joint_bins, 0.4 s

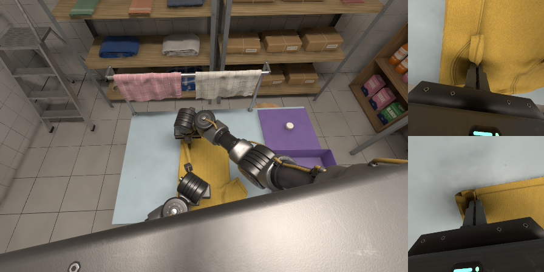R joints 28 -4 -34 63 -30 -80 73, 543 -36 25, 17 -3 -98, -17 -99 0, 2. L joints 6 4 -68 100 22 -95 36, 285 -15 26, 11 -2 -99, -17 -99 0, 4. Torso joints 928. Base. Head -12 60. Camera 115 -14 787, 49 -10 -87, -21 -98 0

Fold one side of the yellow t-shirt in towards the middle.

126 129 130 131 127 127 128 8 128 128 128 128 128 128 128 3 128 128 128 128 128 128
